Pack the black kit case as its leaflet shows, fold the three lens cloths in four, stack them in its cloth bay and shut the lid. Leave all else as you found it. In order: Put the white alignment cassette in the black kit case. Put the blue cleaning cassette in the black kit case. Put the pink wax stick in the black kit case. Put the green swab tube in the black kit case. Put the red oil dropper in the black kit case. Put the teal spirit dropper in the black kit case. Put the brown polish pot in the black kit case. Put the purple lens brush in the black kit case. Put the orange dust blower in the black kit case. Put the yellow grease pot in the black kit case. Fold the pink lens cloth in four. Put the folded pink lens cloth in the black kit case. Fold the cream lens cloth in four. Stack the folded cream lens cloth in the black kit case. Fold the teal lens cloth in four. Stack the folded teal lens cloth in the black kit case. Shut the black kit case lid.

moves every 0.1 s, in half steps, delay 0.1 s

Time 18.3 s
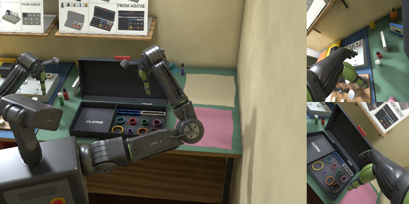C539 R483726555500600499477501597096t515488623i521606624m504606625r487607622l472604602e522729489 L364749592500600500524500403096t515512623i521394624m504394625r487393622l472396602e323741522

R498498498 L498498498
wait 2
R498498498e501508506 Le500498500
Re500510510 Le498496500
Re500512512 L498500498e496494499
R498500498e500514512 Le496494497
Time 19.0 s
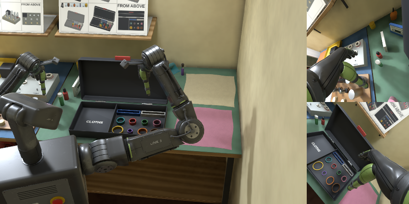C539 R483726555500600499477501597096t515488623i521606624m504606625r487607622l472604602e522730490 L364748592500600500524500403096t515512623i521394624m504394625r487393622l472396602e323740522

Re498514514 Le496490499
Re496516515 Le494490497
Re493516517 Le494490497
Re494516515 Le495490495
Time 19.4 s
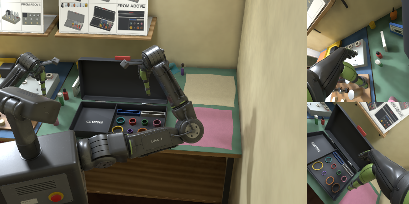C539 R483726555500600499477501597096t515488623i521606624m504606625r487607622l472604602e522732493 L364749592500600500524500403096t515512623i521394624m504394625r487393622l472396602e322739522

Re492516515 Le497488495
Re490516513 Le497486495
R498500500e488514510 Le497486495
Re487512508 Le497486495
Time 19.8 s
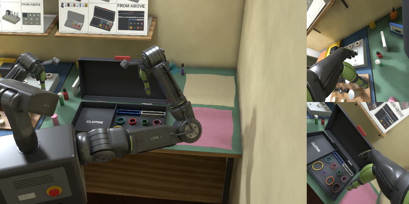C539 R483726555500600499477501597096t515488623i521606624m504606625r487607622l472604602e520735496 L364749592500600500524500403096t515512623i521394624m504394625r487393622l472396602e320736521

R498498498e487512506 Le497486493
Re485508504 Le497484493
Re486506500 Le497482493
Re484506497 L499498496e497482493
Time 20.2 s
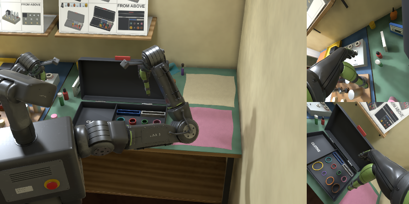C539 R483726555500600499477501597096t515488623i521606624m504606625r487607622l472604602e518737498 L364749592500600500524500403096t515512623i521394624m504394625r487393622l472396602e319733519

Re485504494 Le497482493
R498496498e485502492 Le499482494
Re485500490 Le499482494
Re485498490 Le499482494
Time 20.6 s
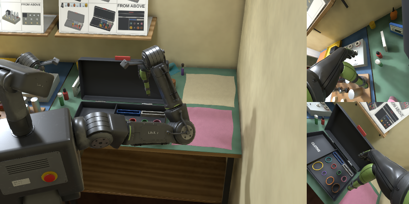C539 R483726555500600499477501597096t515488623i521606624m504606625r487607622l472604602e514738497 L364749592500600500524500403096t515512623i521394624m504394625r487393622l472396602e318729518

Re489498490 L498496498e501484494
R498496498e491498493 Le501490496
Re495498495
hold
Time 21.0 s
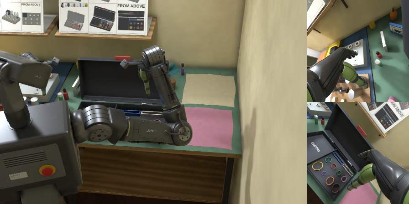C539 R483726555500600499477501597096t515488623i521606624m504606625r487607622l472604602e512737495 L364749592499600500524500403096t515512623i521394624m504394625r487393622l472396602e318726516

hold
hold
hold
hold
R496496499 L496496497 B500500499
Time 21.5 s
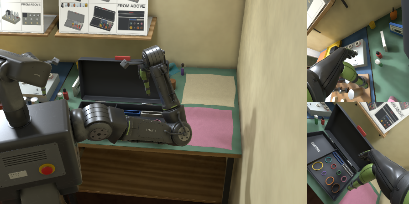C539 R483726555500600499476501597096t515488623i521606624m504606625r487607622l472604602e512737494 L364749592499600500524500403096t515512623i521394624m504394625r487393622l472396602e318726516

R494496501 L493496495 B500499498
R492496501500498500500 L489496494500498500500 B500499497
R489498502 L485498494 B500499495
R485498504500498500500 L483498493500496500500 B501498493
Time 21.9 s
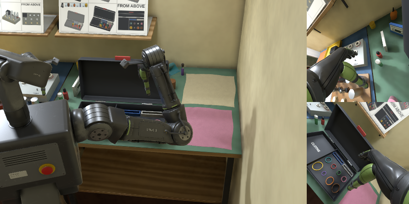C539 R482726555500600499476501597096t515488623i521606624m504606625r487607622l472604602e512737494 L364749592499600500524500403096t515512623i521394624m504394625r487393622l472396602e318726516

R481496503500496500500 L479498491 B501497492
R479496505 L477496492500496500500 B501497491
R479496507502496500500 L471496491500496500500 B501497490
R474496508502494500500 L467496489500496498500 B501497489
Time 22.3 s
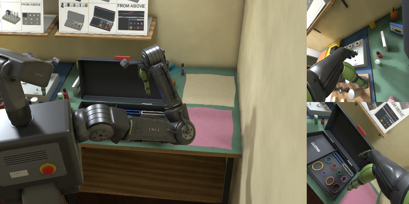C539 R483726555500600498477502597096t515488623i521606624m504606625r487607622l472604602e515735493 L364749592499600500525500403096t515512623i521394624m504394625r487393622l472396602e317726517

R470496509500494500500 L466498486500496500500 B501496488
R468496509500496500500 L462498486500494500500 B501496486
R468498511500494500500 L462498486500494500500 B501496484
R466498513500494500500 L458498485500494500500e470500485 B501495484
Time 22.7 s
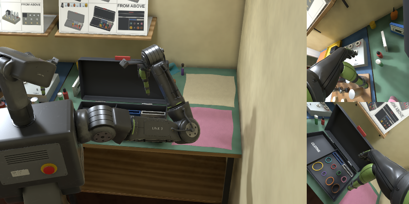C539 R482726555500600499477501597096t515488623i521606624m504606625r487607622l472604602e519732492 L363749592500600500525500403096t515512623i521394624m504394625r487393622l472396602e316728519

R464496512502494500500 L454498485500492500500e468498485 B501495483
R461496514502492500500 L452498484500492500500 B501494482
R457498515500492500500 L450500482500492500500 B501494480
R457496515500492500500 L448496482500492500500 B501494480
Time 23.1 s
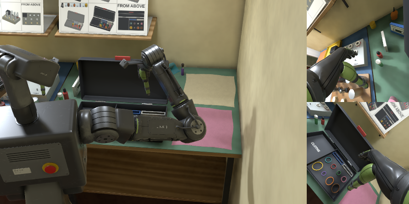C539 R482726556501600499476501597096t515488623i521606624m504606625r487607622l472604602e523727489 L363749592500600500525500403096t515512623i521394624m504394625r487393622l472396602e315728521

R457498515500492500500 L446496481500492500500 B501494479
R453498517502492502500 L442498481500492500500 B502494479
R453498517502490502500 L440500480500490500500 B502493478
R450498518500490500500 L440498480500490500500 B502493477
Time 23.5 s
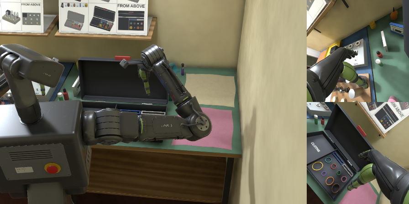C539 R482726555500600499476501597096t515488623i521606624m504606625r487607622l472604602e528724488 L363749592500600501524501403096t515512623i521394624m504394625r487393622l472396602e314730522

R450496518500490500500 L440498480500490500500 B501493477
R450496518502490500500 L439498478500490500500 B501493476
R449498518502490500500 L435496477500490500500e454494472 B502493476
R446498520500490500500 L435498477500490500500 B502493475
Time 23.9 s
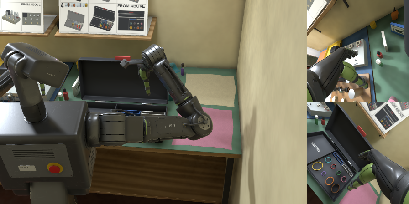C539 R482726555500600499476501597096t515488623i521606624m504606625r487607622l472604602e529725490 L363749592500600501525501403096t515512623i521394624m504394625r487393622l472396602e313731524

R446498522500490500500 L434498479498490500500 B502492475
R446498520500490500500 L434498479498490500500 B501492475
R449496518500490500500 L437498478500490500500 B502493475
R449496518500490500500 L437498476500490500500 B502493475
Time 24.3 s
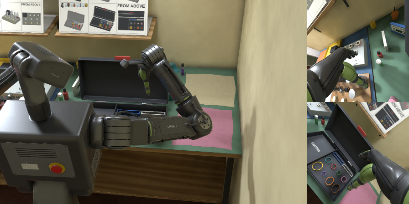C539 R482726556500600499476501597096t515488623i521606624m504606625r487607622l472604602e529726493 L363749592500600500525500403096t515512623i521394624m504394625r487393622l472396602e312730525

R446498520502490500500 L435498477500490500500 B502492475
R446498522502490500500 L436498480500490502500 B501492475
R448498520500490500500 L439498478500490502500 B501493475
R450498518500490500500 L439498478500490500500 B502493476
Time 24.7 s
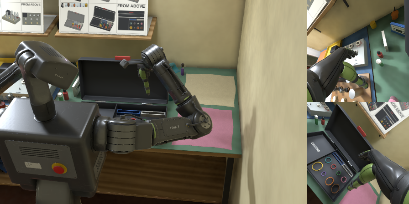C539 R482726556500600499476501597096t515488623i521606624m504606625r487607622l472604602e530727494 L363749592500600500525501403096t515512623i521394624m504394625r487393622l472396602e311729526

R450498518500492500500 L437498478500490500500 B502493476
R450498518500492500500 L440498480500492500500 B502493477
R452498519502490500500 L442498481500492500500 B501493477
R455496517502490500500 L445496479500490500500e455474463 B501493478
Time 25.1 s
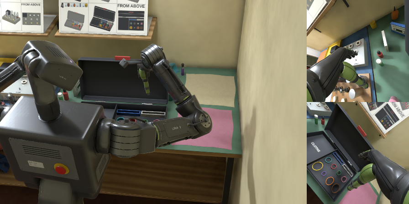C539 R482726556501600499476502597096t515488623i521606624m504606625r487607622l472604602e530727494 L363749592500600501525501403096t515512623i521394624m504394625r487393622l472396602e309726526

R457498515500492500500 L447496479500490500500 B501494478
R457498515500492500500 L447498479500492500500 B502494479
R459498516500492500500 L448498484500492500500 B502494480
R461498516502492500500 L452498484500492500500 B502494481
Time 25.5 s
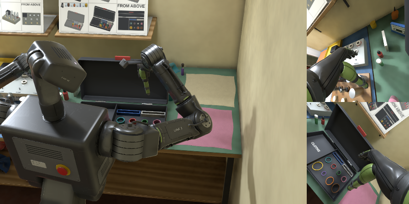C539 R482726556501600499476501597096t515488623i521606624m504606625r487607622l472604602e530727494 L363749591500600501525501403096t515512623i521394624m504394625r487393622l472396602e308720524

R463498514502492502500 L456498483498492500500 B501494482
R466498511500492502500 L458496483500492500500 B501495483
R468498509500494500500 L460496484500494500500 B501495484
R470498509500494500500 L462498486500494500500 B501496484
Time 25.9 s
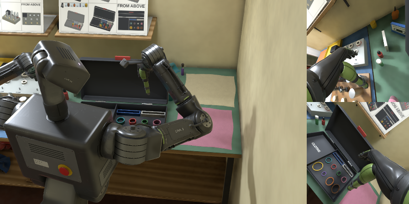C539 R482726556500600499475501597096t515488623i521606624m504606625r487607622l472604602e530726493 L363749591500600501525501403096t515512623i521394624m504394625r487393622l472396602e307713523

R472498510500494500500 L466498486500494500500 B501496486
R476498510 L470496487500494500500 B501496487
R478498509502496500500 L472496487500496502500 B501496489
R481498505502496500500 L475496490500496502500 B501497490
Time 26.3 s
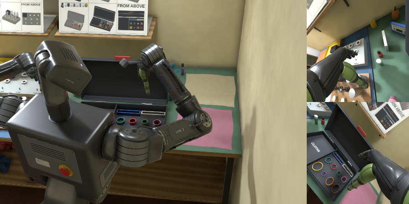C539 R482726556500600499476502597096t515488623i521606624m504606625r487607622l472604602e530726493 L363749592500600500525500403096t515512623i521394624m504394625r487393622l472396602e307705522

R483498503500496500500 L477498490500496500500 B500497491
R485498506500496500500 L481498491 B500498492
R488498502 L485496492500498500500 B500498493
R492498501 L489496494500498500500 B501499495
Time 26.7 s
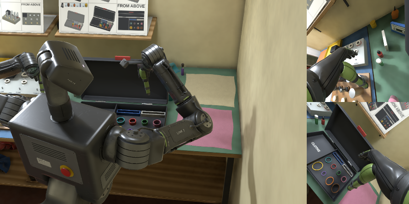C539 R482726556500600499476501597096t515488623i521606624m504606625r487607622l472604602e530725492 L363749591500600500525500403096t515512623i521394624m504394625r487393622l472396602e307698520

R494498501500498500500 L493498495 B501499496
L496498497
L498498498
R501498496
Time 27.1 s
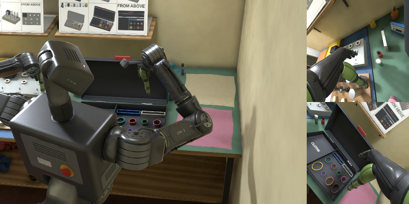C539 R482726556500600499476501597096t515488623i521606624m504606625r487607622l472604602e530725491 L363749592500600500525500403096t515512623i521394624m504394625r487393622l472396602e308695521

hold
hold
hold
R503498494 L502498500500504500500
R506496491502500500500 L504498501500508500500t500499500r500502500l500501501
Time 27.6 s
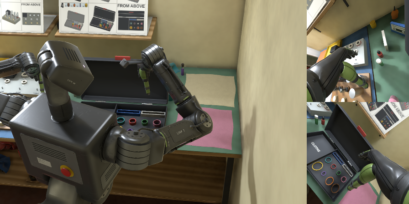C539 R482726556500600499476501597096t515488623i521606624m504606625r487607622l472604602e530725492 L363749592500600500525500403096t515512623i521394624m504394625r487393622l472396602e308695520

R512494486506498501500 L508498503502514502500t500495502i500503501m500502500
R517492482508498503500 L511496508502520502500t500497501m500504500r500503500l500502501
R520490477508496503500 L513498510501526504500t500493502m500502500r500502500
R520490475508496503500 L514498512503530505500t500498500i500503500m500504500r500504500l500502501
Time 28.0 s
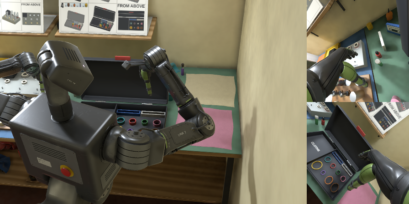C539 R484725554500600502475498597096t515488623i521606624m504606625r487607622l472604602e532726489 L364749593499600500515501401096t515509624i521396625m504396625r488395622l472397603e308695520

R522490473508496503500 L516498513504532503500t500495501i500503501m500501500
R522490473508496503500 L514498512502532502500t500499499i500503500m500504500r500504500
R522492473508496503500 L514498514501530504500t500494501i500504501m500502500l500502501
R522492475510496504500 L516498513503530505500t500499499i500503499m500505500r500503500l501500500
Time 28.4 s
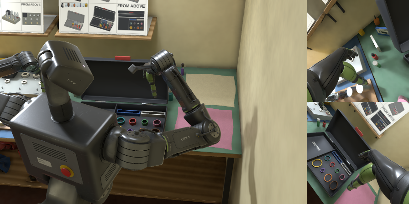C539 R488723549497600508472492596096t515488623i521606624m504606625r487607622l472604602e536728482 L367749596496600502492502400090t515504625i521400626m504399625r488400622l472399604e308695521

R522490475510498504500 L516498513504532503500t500495501i500501500m500502500l500503502
R524490474508498503500 L514498512504532503500t500488501i500505501m500504500r500504500l500504502
R522490473508496503500 L514498514501530504500t500498500i500501500m500501500r500503500
R522490473510496504500 L514498512501530504500t500492500i500505500m500503500r500504500l500504502
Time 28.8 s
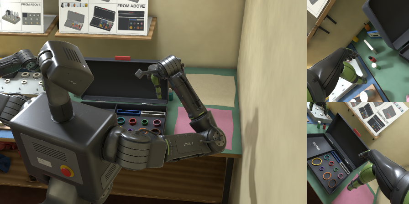C539 R493722544494599514470485594096t515488623i521606624m504606625r487607622l472604602e540730475 L370749600494600505469503405080t515498625i521403626m504403625r488403622l472402605e309698522

R522492475510496504500 L514498512504532503500t500505499i500500499m500504500l500501501
R522492473508496503500 L514498512504532503500t500502499i500502499m500505500r500503500l500501501
R522490473508496503500 L516498513503532505500t500503499i500499500m500501500l501503501
R522490473508496503500 L514498514501532504500t500492500i500504500m500501500r500504500l500504501
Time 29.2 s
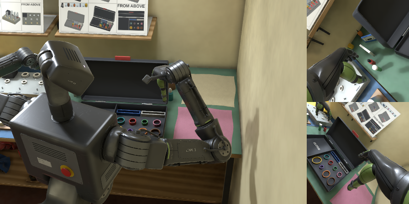C539 R497720539491597521468478592096t515488623i521606624m504606625r487607622l472604602e543733467 L373750603493599508447503415074t515497625i521407626m504407625r488407621l472405607e310702524

R522492475510498504500 L514500512501530504500t500497500i500503500m500502500l500503501
R522492475510498504500 L514498512503530505500t500489500i500508500m500505500r500504500l500503501
R522490473508496503500 L514498512503532505500t500501500i500503500m500505500
R524490474508496503500 L514498514502532502500t500492500i500504500m500502500r500504500l500503501
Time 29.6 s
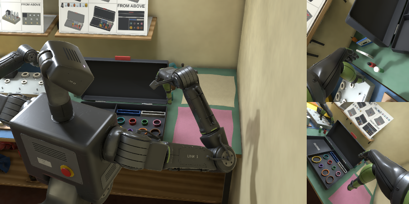C539 R502718535489596527467471590096t515488623i521606624m504606625r487607622l472604602e546734458 L376750607492599511429502429066t515492625i521411626m504410625r488411621l472409608e313708528

R522492475508496503500 L514498514502532502500t500503500m500503500
R522492475510496504500 L514500512503532505500t500495499i500502500m500501500r500503500l500503500
R522492473510496504500 L516502513503532505500t500502500i500502500m500504500r500502500
R522490473508496503500 L516504513504530503500t500495500i500503500m500501500r500503500l500503500
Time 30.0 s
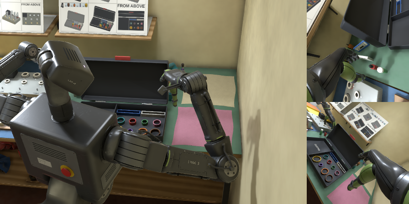C539 R507717530485593532465464587096t515488623i521606624m504606625r487607622l472604602e547736450 L379750610492599514414501449059t515489625i521415626m504413625r488415621l472412609e318714533

R522490475508496503500 L518504515504530501500t500501500m500504500
R522492475508496503500 L518506515506532501500t500494499i500502500m500501500r500503500l500503500
R522492475508498503500 L518508515506532501500t499500500i500503500m500504500
R522492473510498504500 L518508515504532501500t500494500i500503500m500501500r500503500l500503500
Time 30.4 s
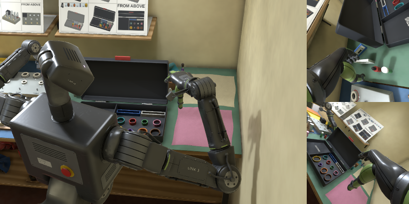C539 R511715525482591538463458583096t515488623i521606624m504606625r487607622l472604602e547738442 L383752614495598519405501470054t515486624i521418626m504416625r488418621l472416609e324719538

R522492473510496504500 L518508515504530501500t500501500i500503500m500504500
R522492475508496503500 L518508515506530501500t500495500i500503500m500501500r500503500l500503500
R522490475508496503500e488518486 L518508515506532501500t501488498i500507499m500504499
R520492475508496503500 L518508515504532501500t500499500i500501500m500501500r500503500l500503500
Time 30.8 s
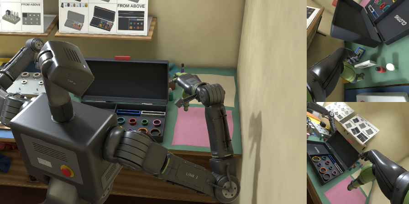C539 R516713520479588543463452579096t515488623i521606624m504606625r487607622l472604602e545741435 L387754618500597523400501493048t515483624i521421626m504419625r488421622l472419609e331723543

R518494477508496503500 L516506515504528501500t500495500i500504500m500503500
R517494480506498503500 L514506512504522501500t499506501i500500501m500504501r500502500
R512494486504498503500 L509504507504516501500i500501500
R506496491502498500500 L506500503502510500500i500499500
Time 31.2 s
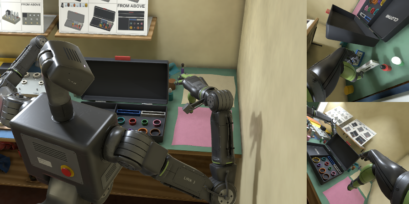C539 R520712516476585548462447576096t515488623i521606624m504606625r487607622l472604602e542745433 L391756621504597525401501514038t515477624i521426626m504422625r488423622l472422609e339724548

R501496494 L502498500
L500498500500502500500
hold
hold
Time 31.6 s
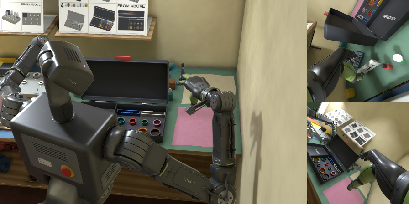C539 R521711515475584548461446575096t515488623i521606624m504606625r487607622l472604602e542745432 L391756622505597525402501519042t515482625i521425626m504425626r488424622l472422609e341724550

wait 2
R501498496 L499496496
hold
R499496496 L498496498
hold
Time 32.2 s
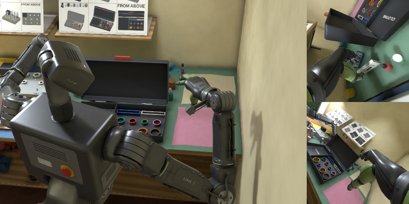C539 R521711514475584548461446575096t515488623i521606624m504606625r487607622l472604602e542745432 L391756622505597525402501519042t515482625i521425626m504425626r488424622l472422609e341724549

hold
hold
L502502498
L504508501t500499500i500501500r500501500l500501500
L508520501500502502500
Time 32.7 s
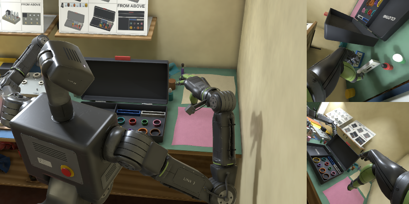C539 R521711514475584548461446575096t515488623i521606624m504606625r487607622l472604602e542745432 L392757622506597525402501519042t515482625i521425626m504425626r488424622l472422609e341724550

L510530504t500498500m500501500r500502500l500502500
L510536504t500499500i500501500
L506538501502502500500t500498500i500501500
L502536498t500499500
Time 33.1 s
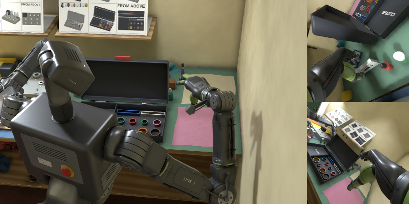C539 R521711514475584548461446575096t515488623i521606624m504606625r487607622l472604602e542745432 L393764623505597525402500520039t515480625i521426626m504426626r488426622l472424609e344726550

L500530498m500501500
L498522498
L500512498
hold
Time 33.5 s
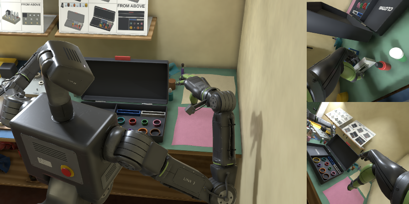C539 R521711514475584548461446575096t515488623i521606624m504606625r487607622l472604602e542745432 L394770623505597526402500521038t515479625i521426626m504427626r488426622l472424609e345729549

hold
L498498498
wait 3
Lt500495500i500505500m500506500r500505500l500505500
hold
Lt500495500i500506500m500506500r500505500l500505500
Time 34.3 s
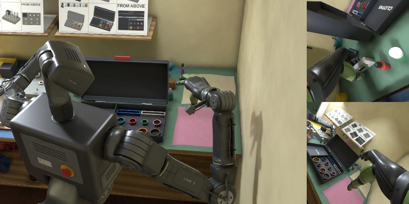C539 R521711514475584548461446575096t515488623i521606624m504606625r487607622l472604602e542745432 L394770623505597526402500521033t515477625i521429626m504430626r488428622l472426609e345729549

Lt500495500i500506500m500506500r500505500l500505500
Lt500495500i500506500m500506500r500505500l500505500
Lt500495500i500506500m500506500r500505500l501505500
Lt500495500i500506500m500506500r500505500l501505500
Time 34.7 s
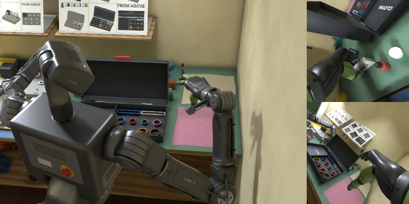C539 R521711514475584548461446575096t515488623i521606624m504606625r487607622l472604602e542745432 L394770623505597526402500521019t515471625i521436626m504437626r488435622l472433609e345729549

Lt500495500i500506500m500506500r500505500l500505500
Lt500495500i500506500m500506500r500505500l500505500
Lt500495500i500506500m500506500r500505500l500505500
Lt500498499i500502499m500502499r500507500l500507500
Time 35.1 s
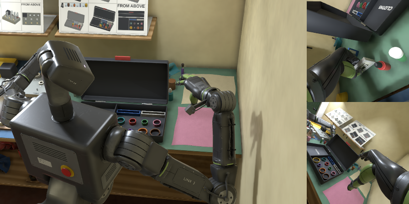C539 R521711514475584548461446575096t515488623i521606624m504606625r487607622l472604602e542745432 L394770623505597526402500521009t515467625i521442626m504443626r488441622l472439609e345729549

Lt501491497i500504498m500503498r500508500l500508500
Lt501484494i500506497m500504497
Lt501480493i500509497r500502499
Lm500504498r500503499
